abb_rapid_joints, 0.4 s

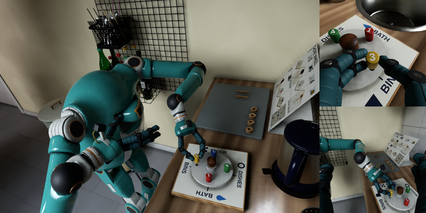R joints 31 57 32 122 130 -72 66, 344 -218 353, 22 97 -7, 98 -22 4, 126, tips 0 -75 146, 12 74 147, -12 74 147. L joints 81 45 -68 124 -143 60 -31, 464 -69 92, 55 -59 -60, -73 -68 0, 16, tips 0 17 145, 12 -16 147, -12 -16 147. Torso joints 471. Base. Camera 686 -606 777, -43 68 -59, 89 44 -15
T_ROB_R: MoveAbsJ [31.1,56.5,31.9,122.3,129.7,-72.3,65.5], vmax, fine, tool0;
T_ROB_R: g_MoveTo 126.1;
T_ROB_R: Set_thumb [0.0,-74.9,145.6];
T_ROB_R: Set_index [11.5,73.6,146.7];
T_ROB_R: Set_middle [-11.5,73.6,146.7];
T_ROB_L: MoveAbsJ [81.1,44.7,-67.7,124.0,-142.8,59.7,-30.9], vmax, fine, tool0;
T_ROB_L: g_MoveTo 15.7;
T_ROB_L: Set_thumb [0.0,16.7,145.3];
T_ROB_L: Set_index [11.5,-16.3,146.8];
T_ROB_L: Set_middle [-11.5,-15.8,146.6];
Set_torso [471.1];
Set_base [0.0,0.0,0.0];

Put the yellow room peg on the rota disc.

T_ROB_L: MoveAbsJ [80.7,44.2,-68.2,123.8,-143.9,59.8,-31.0], vmax, fine, tool0;
T_ROB_L: g_MoveTo 1.1;
T_ROB_L: Set_thumb [0.0,8.3,142.3];
T_ROB_L: Set_index [11.5,-10.5,145.1];
T_ROB_L: Set_middle [-11.5,-9.4,144.3];
Set_base [0.2,0.0,0.0];
